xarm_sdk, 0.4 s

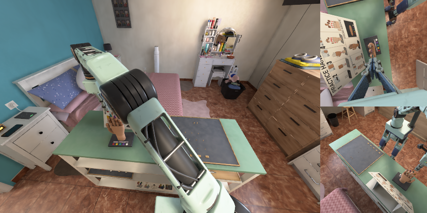R 438 473 1148, 1 0 -100, -100 -7 -1, 1. Base. Camera 5 142 1544, 76 6 -65, 8 -100 0
arm.set_servo_cartesian([438.3, 472.6, 1148.4, -179.6, 0.1, -85.9])
arm.set_gripper_position(3)
base.move(0.0, 0.0, 0.0)

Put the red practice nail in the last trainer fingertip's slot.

arm.set_servo_cartesian([438.5, 472.4, 1148.2, -179.6, 0.1, -85.9])
arm.set_gripper_position(0)
base.move(0.0, 25.9, 0.0)
